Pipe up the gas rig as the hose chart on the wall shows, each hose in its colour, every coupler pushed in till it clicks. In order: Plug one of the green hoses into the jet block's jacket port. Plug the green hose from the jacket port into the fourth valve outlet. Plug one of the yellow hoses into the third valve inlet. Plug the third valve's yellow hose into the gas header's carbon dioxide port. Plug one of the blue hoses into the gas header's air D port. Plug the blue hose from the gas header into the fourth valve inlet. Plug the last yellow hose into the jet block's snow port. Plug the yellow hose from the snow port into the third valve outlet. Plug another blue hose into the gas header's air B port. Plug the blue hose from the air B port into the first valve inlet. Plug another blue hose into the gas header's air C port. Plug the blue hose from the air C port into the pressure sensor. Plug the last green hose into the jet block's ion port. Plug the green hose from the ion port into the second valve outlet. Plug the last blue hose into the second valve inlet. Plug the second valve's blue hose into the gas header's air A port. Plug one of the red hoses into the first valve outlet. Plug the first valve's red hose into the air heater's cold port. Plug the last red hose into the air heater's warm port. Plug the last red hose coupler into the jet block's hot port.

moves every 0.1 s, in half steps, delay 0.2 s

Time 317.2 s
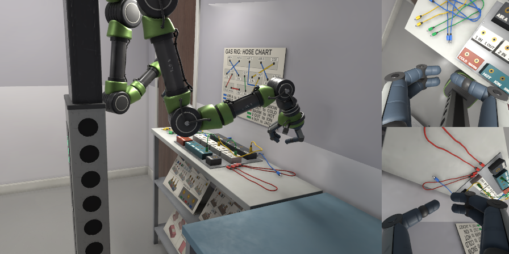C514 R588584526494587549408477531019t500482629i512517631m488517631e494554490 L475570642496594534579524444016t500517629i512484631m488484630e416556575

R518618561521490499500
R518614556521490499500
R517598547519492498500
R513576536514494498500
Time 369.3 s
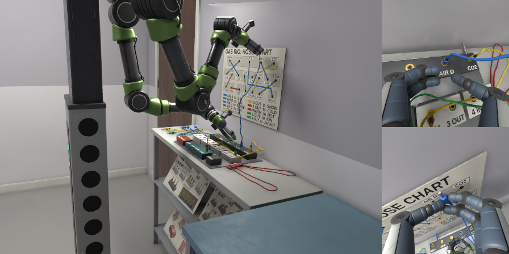C514 R575498594582551525513526404000t500492629i512513632m488502629e500544524 L554603606569572494513479403017t500518630i512484631m488484631e436556591

R505572393491516540500t500504498 L402420513500498504500
R506578395492518543500t500505497i500489493m500499499 L392418519502494510500
R509582399492518546500t500506497i500488493 L385420527505490516500
R511588404492522547500t500507496i500487492m500498498 L383432541508482524500
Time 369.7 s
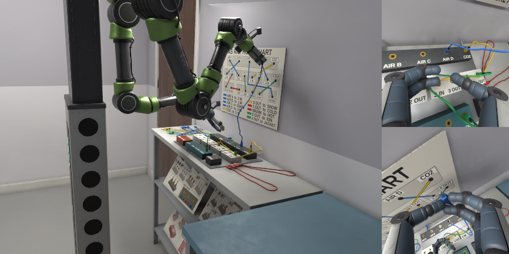C514 R576511575570570515499522402000t500492629i512513632m488502629e502547516 L536589609568573495514480403016t500517629i512484631m488484631e422557584

R515590409492524550500t500508495m500497498 L382446552511474535500
R518594412494526551500t500509495i500485491 L383456562510464541500
R520598416498528553500m500497498 L383460566510458546500
R519600418500530554500t500506497i500486491m500498499 L382462568509452545500
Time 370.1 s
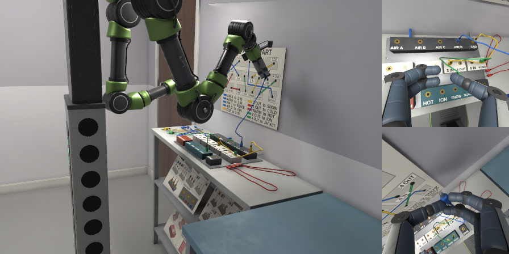C514 R577524562552585506484517403000t500493628i512513632m488501628e503548511 L519580615558581504526486404016t500517629i512484631m488484631e416557579

R519602422500532554500t500502500i500489493m500501501 L382462568509448545500
R519606427501532555500t500501500m500502501 L383464566508444542500
R519610431503534555500t500502499 L388464566509442540500
R521614437505536556500 L390466565508438538500
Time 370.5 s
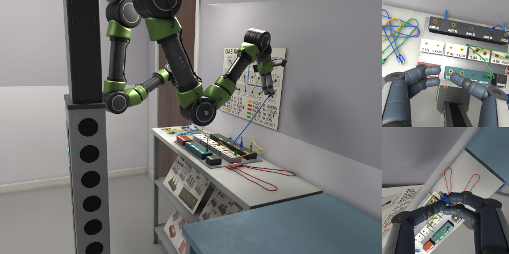C514 R581544547521598498461507408000t500492629i512513632m488502628e506549503 L497574628530593522555502416016t500517629i512484631m488484631e414556576

R522616439506538555500t500503499i500490494 L396468564507440535500
R522618444507538553500 L412482554509454527500
R520620447507538553500t500504498i500489493m500499499 L432496541508470520500
R519622449508538551500t500506497i500488493m500498499 L457504523507486513500
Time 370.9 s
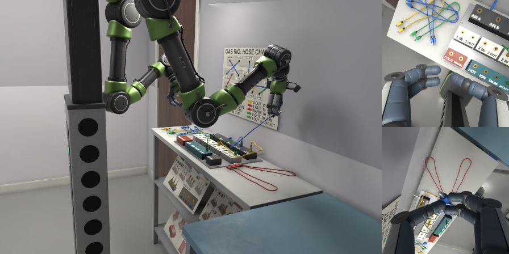C514 R583561538492600500445496417000t500492629i512513632m488503628e508549500 L482569637506595530575515436016t500517629i512484631m488484631e415556576

R518622451509540549500t500507496i500488492
R519622449510538546500t500508496i500487492m500497499
R522622448509538543500t500508495i500486491m500497498
R522622448510534539500t500508495i500485490m500497498
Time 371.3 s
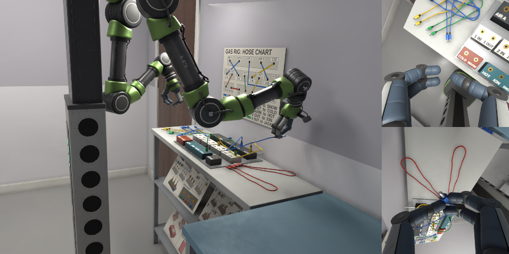C514 R586581531464593509432480430000t500493629i512513632m488502628e512547495 L475569641497594533579523443016t500517629i512484631m488484631e415556575

R522622448508530533500m500497498
R519624454508526529500t500508496
R516622461506524523500
R508606475504520518500
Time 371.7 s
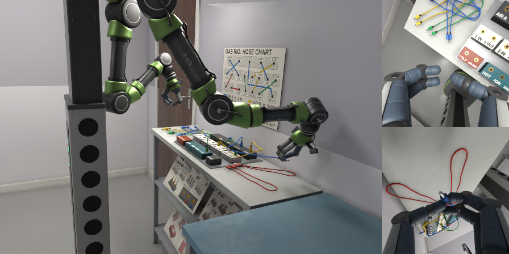C514 R590601522447582522425467442000t500493628i512513632m488501627e519544491 L475569641496594534579523443016t500517629i512484631m488484631e415556575

R503584486503514511500
R498552495502508505500
hold
hold
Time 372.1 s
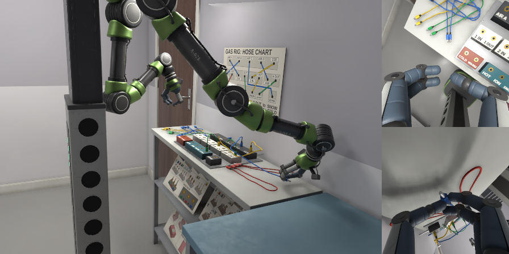C514 R592618519441575531424461449000t500493628i512513632m488501627e530536489 L475569641496594534579523443016t500517629i512484631m488484631e415556575

Rt500504499i500487492m500499500
Rt500501500i500489493m500502501
hold
R498498499
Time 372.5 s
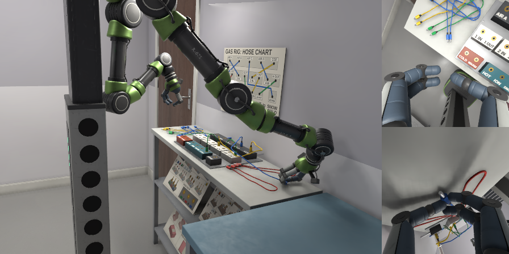C514 R591620518441574531423460450000t500493629i512513632m488501628e533534489 L475569641496594534579523443016t500517629i512484631m488484631e415556575

Rt500503499
hold
hold
hold
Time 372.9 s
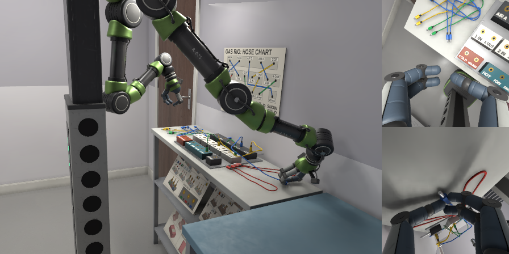C514 R592620518441575531423460450000t500492629i512512632m488503628e533534489 L475569641496594534579523443016t500517629i512484631m488484631e415556575

hold
R496498503 L496500503
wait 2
R497496501
hold
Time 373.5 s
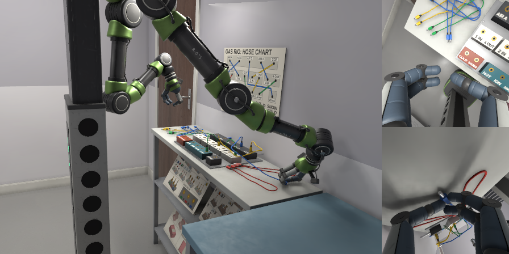C514 R591620519441575531423460450000t500492629i512512632m488503628e532534489 L475569642496594534579523443016t500517629i512484631m488484631e415556575

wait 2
R497500501t500502499i500495497
R497502501t500500499i500499500
Rt500498500i500502500m500502500
R498500499t500497500i500503500m500503500
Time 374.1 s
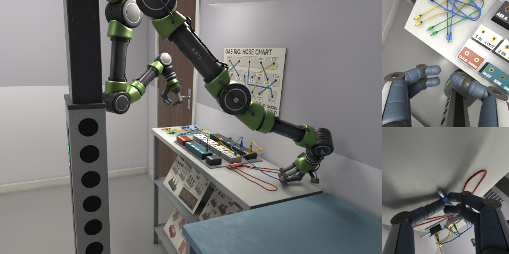C514 R591620519441575531423460450000t500491629i512513632m488503628e532534489 L475569642496594534579523443016t500517629i512484631m488484631e416556575

Rt500496500i500504499m500505500
Rt500493500i500506499m500510501
Ri500503499
Ri500500499m500507502
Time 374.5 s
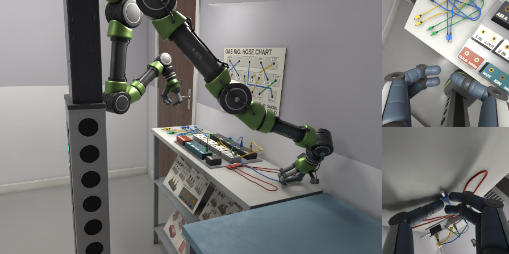C514 R591620519441575531423460450006t500488629i512516632m488507628e533534489 L475569642496594534579523443016t500517629i512484631m488484631e416556575

Rm500504501
hold
hold
Rt500499501i500499500
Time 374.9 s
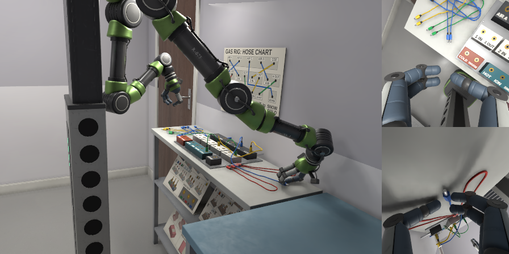C514 R591620519441575531423460450015t500484629i512517631m488514630e533534489 L475569642496594534579523443016t500517629i512484631m488484631e416556575

R497496501 L497498501499498497500
R497486501t500498501 L498486499490496488500
R496474500 L502474496482494477500
R493450496496496491500t500499500 L511462488478500464500
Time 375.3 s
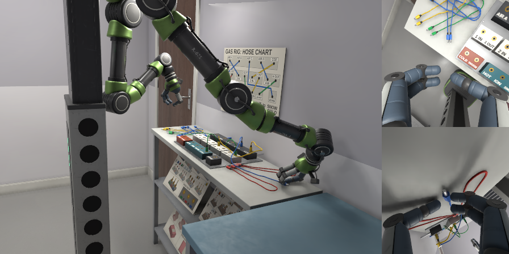C514 R591620519441575531423460450015t500483629i512517631m488515630e533534489 L475569642497594534579523443016t500517629i512484631m488484631e416556575

R484430492491490482500t500501500 L521458477477510457500
R472418488485484468500 L539466464486528457500
R462412483480478456500 L552480455499544463500
R453416478476474450500 L562496449513554471500
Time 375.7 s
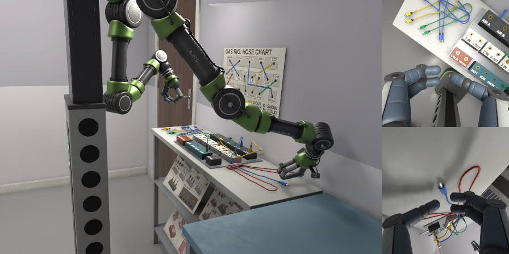C514 R591612518445579527422464449016t500482630i512516631m488516630e521543489 L478564639515596522581500441016t500517629i512484631m488484631e418556574

R448418474474472446500 L566506446523558478500
R439420469475470447500 L566508446527558482500
R432418461474466449500 L564510445532556485500
R419418452477458457500 L563510442535556484500
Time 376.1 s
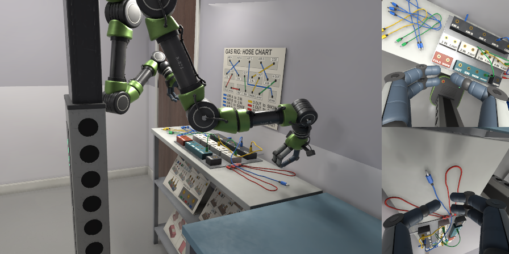C514 R585601515464593512421477443015t500483630i512516631m488516630e506551489 L487562632535592520563493423016t500517629i512484631m488484631e415556572

R410418443478450464500 L560510441538554483500
R402420437481444472500 L558508435539552484500
R399424433481440477500 L557508432541550485500
R399426433482436482500 L555508427544550484500
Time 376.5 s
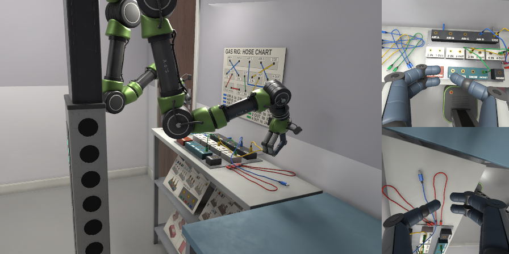C514 R574588507490599495431489429015t500483630i512516631m488516630e486556488 L498564623549584524535506407016t500517629i512484631m488484631e410555571

R401430434481436484500 L553508426544550484500
R406436438481436484500 L550508424544548484500
R412446444481438484500 L548508423546548485500
R434466457482446486500 L547510425546548485500
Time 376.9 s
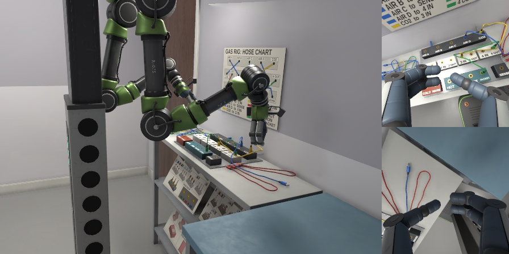C514 R558575496506598484458488410015t500483630i512516631m488516630e470557486 L508565612563573527510528404016t500517629i512484631m488484631e403554573

R457486474483456489500 L548510428546548485500
R478500486488472494500 L549510435546548485500
L551510440546548485500
L551510445546548485500
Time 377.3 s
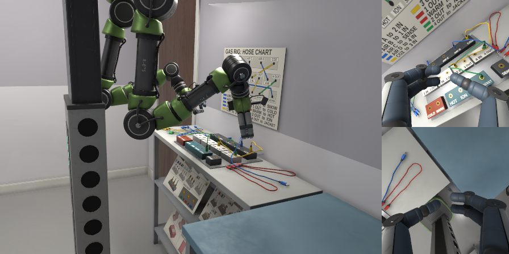C514 R546569488522595478488480403015t500483630i512516631m488516630e458556486 L517567598577559526486555417016t500517629i512484631m488484631e398553580

L550510447545548487500
L547510448545548487500
L547508448545548487500
L548508450545548487500
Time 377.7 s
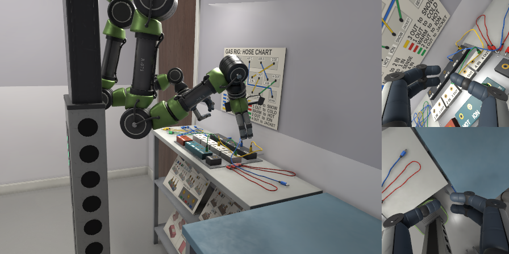C514 R546569488524594477492478403015t500483630i512516631m488516630e457556486 L526568589587546517472575440016t500517629i512484631m488484631e401554585

L547508452545548487500
L547508452545548487500
L546508454545548487500
L546508454545550487500
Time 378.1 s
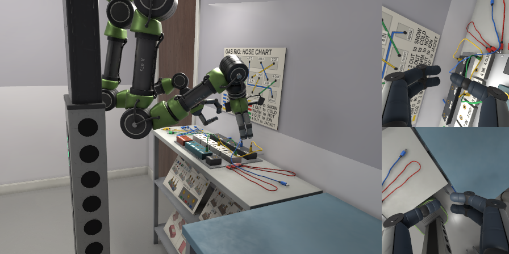C514 R546569488524594477492478403015t500483630i512516631m488516630e457556486 L535570580593537503466589471016t500517629i512484631m488484631e406555587

L545508456544550489500
L545508456544550489500
L545508456544550489500
L546506454544550489500
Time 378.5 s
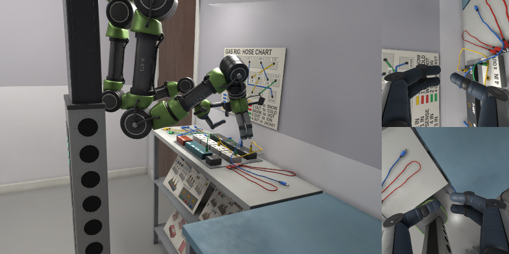C514 R546569488524594477492478403015t500483630i512516631m488516630e457556486 L542571573594532488468595500016t500517629i512484631m488484631e411556587

L546506454545550491500
L545506456545550491500
R498498499 L545504456545550491500
L545504456543550491500
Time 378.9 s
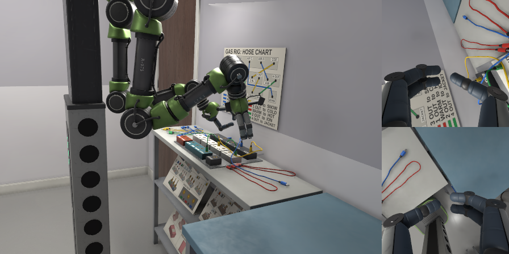C514 R546569488524594477492478403015t500483630i512516631m488516630e457556486 L549572566590532469478592531016t500517629i512484631m488484631e420557586

L546504454542550492500
L546504454544550493500
L548504455544550493500
L548504455544550493500
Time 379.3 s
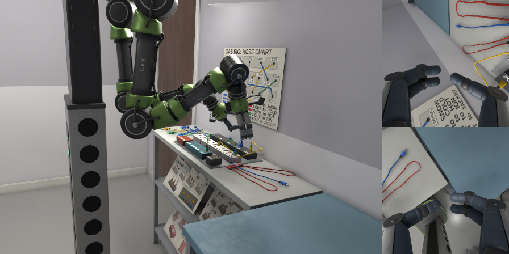C514 R546569488524594477492478403015t500483630i512516631m488516630e457556486 L557574558580537453495582557016t500517629i512484631m488484631e430557585

L549504453543550495500
L547504452545550496500
L547504452545550496500
L547506452547550497500
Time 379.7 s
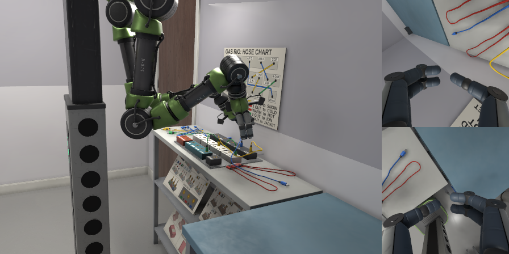C514 R546569487524594477492478403015t500483630i512516631m488516630e457556486 L565575550567548443517565574016t500517629i512484631m488484631e442556583

L547506452545550496500
L541506458540542496500
L532508467530534498500
L519506480519520498500
